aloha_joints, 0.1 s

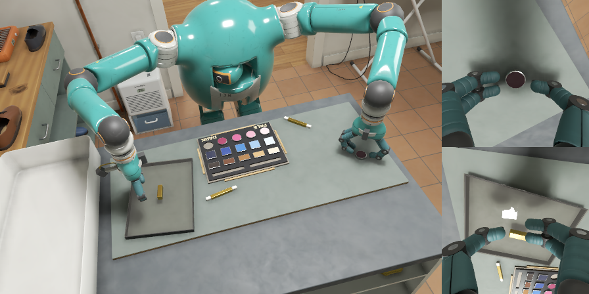R joints 105 82 -68 83 -81 97 17, 554 -383 86, 0 0 -100, -99 -16 0, 27, tips 0 -23 129, 12 21 130, -12 22 130. L joints 120 72 -97 86 -73 79 82, 572 284 24, 0 0 -100, 70 71 0, 43, tips 0 31 129, 12 -29 130, -12 -30 131. Torso joints 400. Base. Camera 1187 -213 877, -67 8 -74, 22 97 -10
[2.098, 1.251, -1.696, 1.500, -1.281, 1.378, 1.437, 0.34, 0.000, 0.031, 0.129, 0.012, -0.029, 0.130, -0.012, -0.030, 0.131, 1.833, 1.431, -1.189, 1.447, -1.416, 1.689, 0.301, 0.22, 0.000, -0.023, 0.129, 0.012, 0.021, 0.130, -0.012, 0.022, 0.130, 0.400, 0.000, 0.000, 0.000]

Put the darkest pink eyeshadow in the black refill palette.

[2.084, 1.247, -1.698, 1.502, -1.289, 1.362, 1.440, 0.25, 0.000, 0.022, 0.129, 0.012, -0.021, 0.130, -0.012, -0.022, 0.131, 1.833, 1.430, -1.189, 1.446, -1.416, 1.689, 0.301, 0.22, 0.000, -0.022, 0.129, 0.012, 0.021, 0.130, -0.012, 0.022, 0.130, 0.400, 0.000, 0.000, 0.000]
